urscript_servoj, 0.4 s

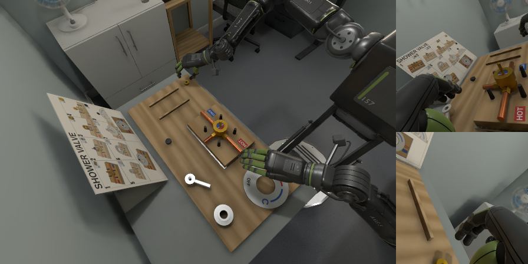R joints 34 102 -62 105 18 -41 96, 413 -640 65, 25 -29 -92, 72 -59 38, 40, tips 15 19 124, 24 74 125, 6 74 126, -10 40 66, -21 39 60. L joints 56 17 -53 107 53 -59 21, 463 -114 149, 8 -44 -89, -56 72 -41, 96, tips 15 12 123, 21 -106 124, 4 -106 125, -13 -107 122, -28 -104 102. Torso joints 394. Camera 707 -55 720, -22 -41 -88, -81 58 -7
servoj([0.5915, 1.7805, -1.0769, 1.8294, 0.3204, -0.7170, 1.6706]) # right
rq_move(150) # right
set_thumb([0.015, 0.019, 0.124]) # right
set_index([0.024, 0.074, 0.125]) # right
set_middle([0.006, 0.074, 0.126]) # right
set_ring([-0.010, 0.040, 0.066]) # right
set_little([-0.021, 0.039, 0.060]) # right
servoj([0.9735, 0.2958, -0.9304, 1.8692, 0.9241, -1.0251, 0.3655]) # left
rq_move(0) # left
set_thumb([0.015, 0.012, 0.123]) # left
set_index([0.021, -0.106, 0.124]) # left
set_middle([0.004, -0.106, 0.125]) # left
set_ring([-0.013, -0.107, 0.122]) # left
set_little([-0.028, -0.104, 0.102]) # left
set_torso([0.394])

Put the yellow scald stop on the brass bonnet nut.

servoj([0.5658, 1.7778, -1.0169, 1.7898, 0.4934, -0.6885, 1.5241]) # right
rq_move(148) # right
